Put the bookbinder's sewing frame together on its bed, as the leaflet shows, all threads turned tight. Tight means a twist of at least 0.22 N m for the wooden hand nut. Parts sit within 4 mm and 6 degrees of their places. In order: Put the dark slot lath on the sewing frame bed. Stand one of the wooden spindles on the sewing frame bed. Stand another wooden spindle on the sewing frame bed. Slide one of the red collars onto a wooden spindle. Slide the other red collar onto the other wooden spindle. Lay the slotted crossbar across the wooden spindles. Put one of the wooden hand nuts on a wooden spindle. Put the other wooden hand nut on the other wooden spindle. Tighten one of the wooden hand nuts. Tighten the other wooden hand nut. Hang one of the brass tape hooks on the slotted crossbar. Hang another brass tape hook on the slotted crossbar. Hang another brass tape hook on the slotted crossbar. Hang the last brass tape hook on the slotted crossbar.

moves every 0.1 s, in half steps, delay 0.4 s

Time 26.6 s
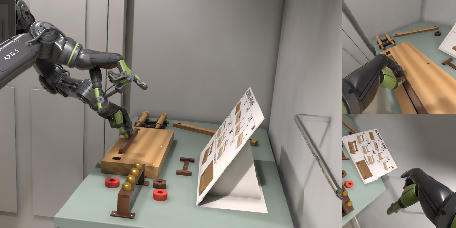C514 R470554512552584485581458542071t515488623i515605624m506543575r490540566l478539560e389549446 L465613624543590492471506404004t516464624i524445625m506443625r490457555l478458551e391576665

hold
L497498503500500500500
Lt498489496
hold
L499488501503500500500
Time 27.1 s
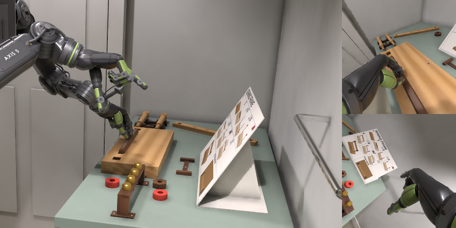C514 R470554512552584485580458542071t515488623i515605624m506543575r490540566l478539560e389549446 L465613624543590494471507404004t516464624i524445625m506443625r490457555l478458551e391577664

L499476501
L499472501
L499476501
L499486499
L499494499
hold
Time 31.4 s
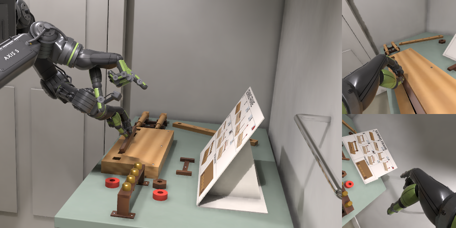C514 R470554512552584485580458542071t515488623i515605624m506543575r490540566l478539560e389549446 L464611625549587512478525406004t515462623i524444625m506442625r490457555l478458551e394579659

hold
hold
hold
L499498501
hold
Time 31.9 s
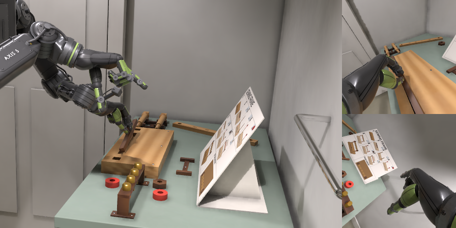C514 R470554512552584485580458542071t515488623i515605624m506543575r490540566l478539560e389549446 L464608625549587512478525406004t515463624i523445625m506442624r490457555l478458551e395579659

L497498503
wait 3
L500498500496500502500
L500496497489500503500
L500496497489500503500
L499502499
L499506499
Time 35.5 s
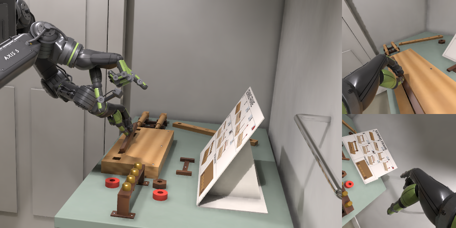C514 R470554512552584485580458542071t515488623i515605624m506543575r490540566l478539560e389548446 L465609625548587510478523405004t515462624i523444625m506442625r490457555l478458551e394579660

L499498499503500500500
L498500496513500498500
L497500492520500496500e491524468
L498502493515500498500e480528466
L496508499
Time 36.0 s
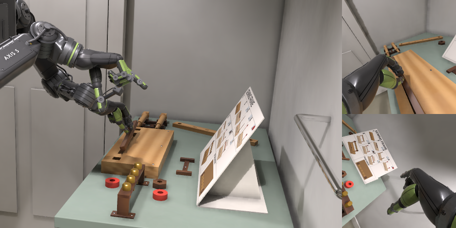C514 R470554512552584485580458542071t515488623i515605624m506543575r490540566l478539560e389548446 L465608625548587511478524406004t515462624i523444625m506442625r490457555l478458551e395579660

L497508500e485510489
L497508500e484512488
L499506501e485512489
L499506501e488510492
L499506501501500499500e488508492
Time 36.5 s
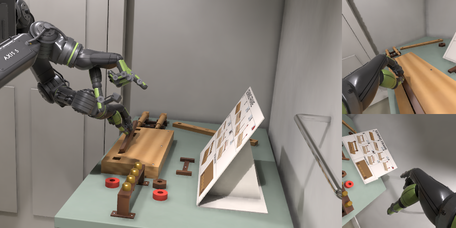C514 R470554512552584485580458542071t515488623i515605624m506543575r490540566l478539560e389548446 L465610624549585520478534408004t515462623i524444625m506441625r490457555l478458551e392583654

L499504501t498493498i499506498m500509496e488508492
L499506504e487508491
L499506504503500500500e488508489
L499506504506500500500e489506488
L497506503507500498500e491508486
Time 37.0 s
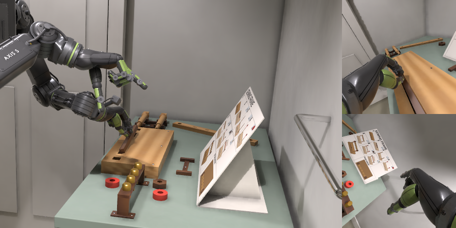C514 R470554512552584485580458542071t515488623i515605624m506543575r490540566l478539560e389549446 L465611624549585519478534408004t516462623i524443625m506441625r490457555l478458551e388586652

L497508500507500498500e492508485
L499498501500500500500e501498501
hold
hold
hold
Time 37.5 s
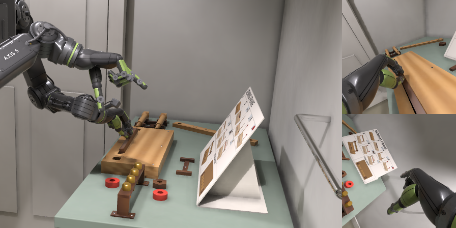C514 R470554512552584485580458542071t515488623i515605624m506543575r490540566l478539560e389549446 L465613625550583522479537410004t516461623i524443626m506441626r490457555l478458551e385588649

hold
hold
L500490500
L500482500e497506492
L499480501m500510494e492508488
L497484500e491506489
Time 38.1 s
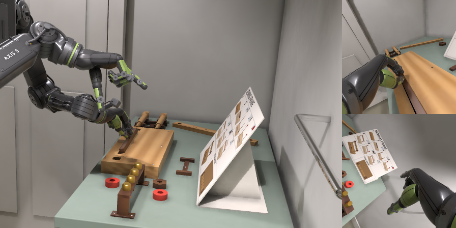C514 R470554512552584485580458542071t515488623i515605624m506543575r490540566l478539560e389548446 L465612625550584521478536409004t516461623i524443626m506441626r490457555l478458551e385587650

hold
L499496501i499504498m500508496
hold
hold
L497498500494500500500e493504493
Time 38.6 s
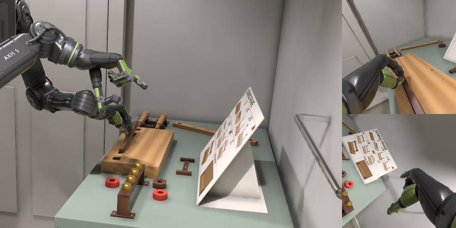C514 R470553512552584485580458542071t515488623i515605624m506543575r490540566l478539560e389548446 L465609625550584521478536409004t515463624i524445625m506442625r490457555l478458551e384588648

L497496497486498501500e482510484
L497498497484498499500e478512480
L499502499e481510483
L497506500e485508484
L499508501500500500500e488506487
L499508501e491504489
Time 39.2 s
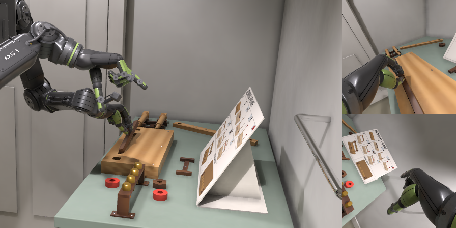C514 R470554512552584485581458542071t515488623i515605624m506543575r490540566l478539560e389548446 L465608624549586516479529407005t515463624i524445624m507442625r490457555l478458551e381590645

L497504500
L497504500
L499506501
L499506504
L499506504503500500500
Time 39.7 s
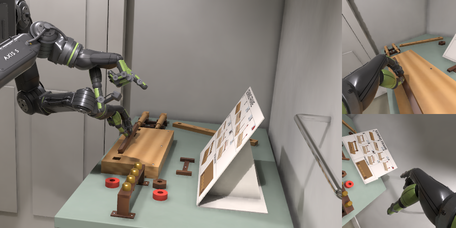C514 R470554512552584485580458542071t515488623i515605624m506543575r490540566l478539560e389548446 L465610624549586514479527406005t515463624i524445624m507442625r490457555l478458551e378591642

L499506504
L500506503506500500500
L499506501507500498500
L499498501500500500500
L499498504499500501500
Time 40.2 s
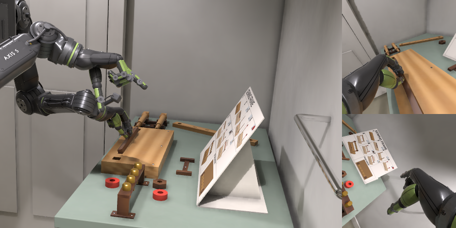C514 R470554512552584485580458542071t515488623i515605624m506543575r490540566l478539560e389548446 L465612624549586515479528406005t515463624i524444625m507442625r490457555l478458551e377591643

Lt499493498m499510495
hold
hold
hold
L499492501503498500500
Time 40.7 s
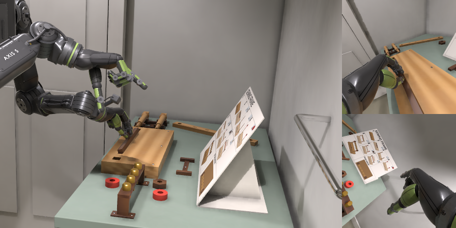C514 R470554512552584485581458542071t515488623i515605624m506543575r490540566l478539560e389548446 L465612625550585515479529407005t516462624i524443625m507441625r490457555l478458551e377591643

L500484500
L500480500
L499482501e495504490
L499490501
Lt500491497i499503499
hold
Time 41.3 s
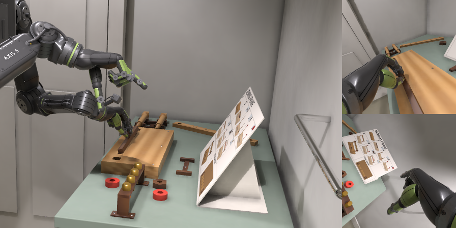C514 R470554512552584485580458542071t515488623i515605624m506543575r490540566l478539560e389548446 L465610625549585517479530407005t515463624i524444625m506442625r490457555l478458551e378591642

hold
L499496501499500499500
L499496501494500500500
L499494501489500501500
L499494501485500502500
L499494504482500502500
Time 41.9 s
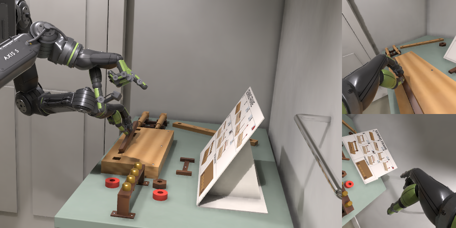C514 R470554512552584485580458542071t515488623i515605624m506543575r490540566l478539560e389548446 L465609625549585517479530407005t515463624i524444625m506442625r490457555l478458551e377592641

L499492504482500502500
L499492501485500502500
L499494501490500502500
L499498501493500502500
L499502501
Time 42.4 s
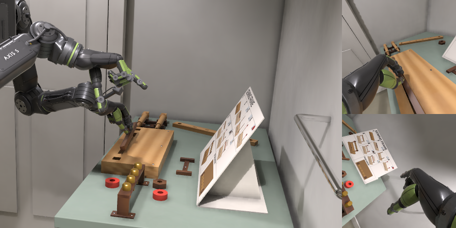C514 R470554512552584485580458542071t515488623i515605624m506543575r490540566l478539560e389548446 L465608625548588506479518404005t515464624i524444625m506443624r490457555l478458551e376592641

L499504501
L499506501
L497508500
L497508500
L499506501
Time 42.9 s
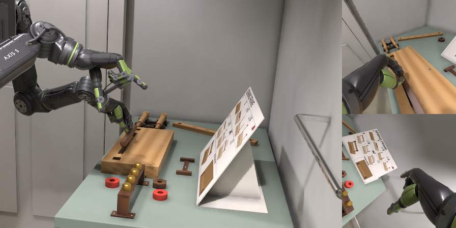C514 R470554512552584485580458542071t515488623i515605624m506543575r490540566l478539560e389548446 L465608625546589499479510403005t515464624i524444625m506443624r490457555l478458551e375592641

L499504501
L499504501
L499504501
L499504501
L497504503501500499500
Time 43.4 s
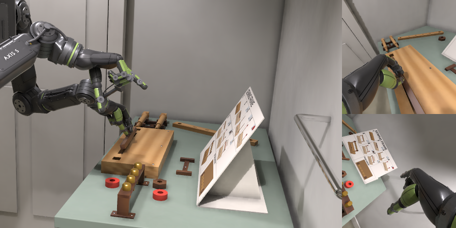C514 R470554512552584485580458542071t515488623i515605624m506543575r490540566l478539560e389548446 L465610625547589499479510403005t515464624i524444625m506443624r490457555l478458551e375592641

L499504504504500498500t499489496m499508496
L500504503506500500500
L499504501506500500500
L497508500506500500500
L497510497506500500500
